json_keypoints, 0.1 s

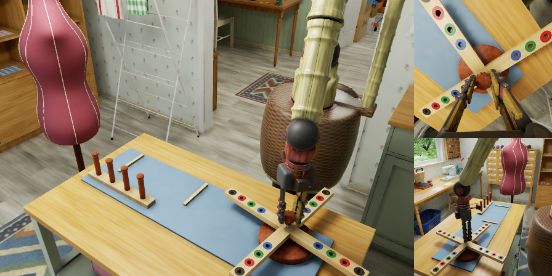R 523 125 116, 0 0 -100, -71 71 0, 34. Camera 1309 325 875, -72 -44 -54, -52 85 0
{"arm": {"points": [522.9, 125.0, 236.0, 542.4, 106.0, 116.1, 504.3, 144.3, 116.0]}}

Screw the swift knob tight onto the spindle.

{"arm": {"points": [522.3, 125.6, 231.5, 536.9, 111.7, 111.6, 509.0, 139.8, 111.5]}}
